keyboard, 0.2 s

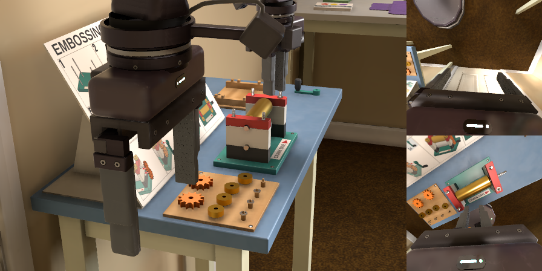R 121 342 1033, 0 100 0, 68 0 73, 22. L -43 241 435, 0 100 0, -35 0 -93, 110. Base. Camera 484, -1 39 92, 100 2 0

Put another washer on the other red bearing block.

R> a12 f9 s43
